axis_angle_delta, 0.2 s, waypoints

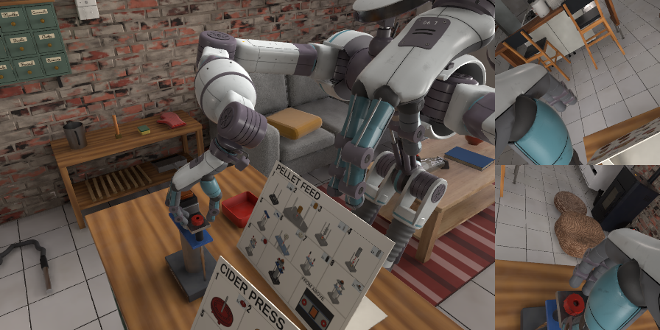R 775 105 253, 1 0 -100, 88 -47 0, 42, tips 21 27 153, 34 89 154, 9 89 154. L 679 524 576, 0 0 -100, -98 -19 0, 119, tips 21 14 152, 30 -130 154, 6 -130 154. Base. Camera 989 773 793, -40 -76 -51, -87 48 -3

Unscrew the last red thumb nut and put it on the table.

right position: 0.0 0.0 -0.4; rotation: 0.22 -0.21 0.95 0.5; gripper: 3.7; thumb: 0.0 0.5 0.0; index: 0.0 -0.4 0.0; middle: 0.0 0.1 0.0
left position: 0.0 -0.1 0.0; rotation: -0.32 0.55 -0.77 0.4
base: -0.1 0.0 0.0
